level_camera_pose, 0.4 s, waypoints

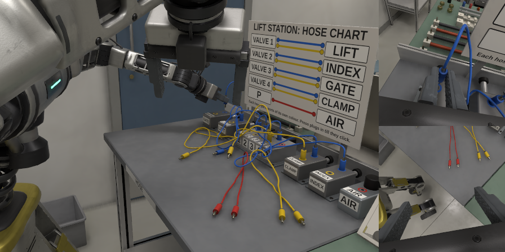R 12 113 472, 4 85 52, 99 5 -16, 100. L 128 327 1237, 73 49 47, 53 2 -85, 12. Base. Camera 431, 0 33 94, 100 0 0
R503528368504585552599505484100 L532582559573549547553502415012 B500500500

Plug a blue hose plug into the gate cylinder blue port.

L532584559573549546553502415000
